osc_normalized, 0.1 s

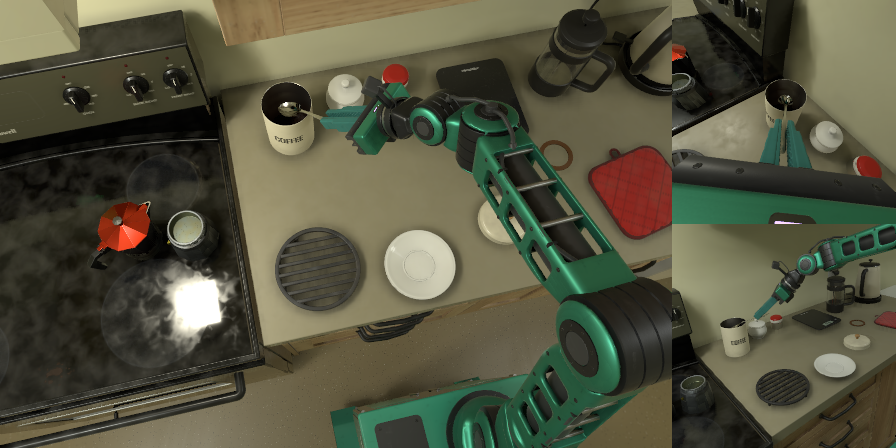R 912 135 164, 52 52 -68, 70 -71 0, 10. Camera 415 236 1023, 31 -7 -95, -22 -98 0

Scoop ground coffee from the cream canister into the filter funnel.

[0.031, 0.028, 0.016, -0.091, 0.081, 0.002, 1.00]
